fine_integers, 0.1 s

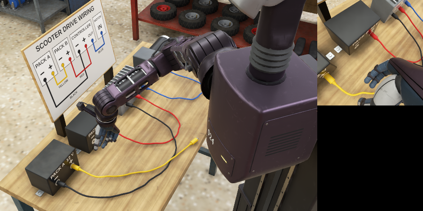R 331 -393 151, 47 33 -82, -52 -65 -55, 26, tips 13 20 104, 20 59 105, 5 59 105, -8 34 56, -18 33 50. Base. Camera 390 421 1072, -23 -69 -68, -95 32 0
33068,-39307,15143,-24357,9187,-4584,2630,1257,1986,10431,2004,5883,10523,515,5870,10505,-846,3390,5569,-1816,3331,4973,0,0,0

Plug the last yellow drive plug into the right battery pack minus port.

32782,-39751,15069,-24298,9178,-4603,2653,1267,1967,10433,2002,5889,10521,512,5847,10502,-849,3393,5578,-1759,3367,4943,-2200,-3086,-125
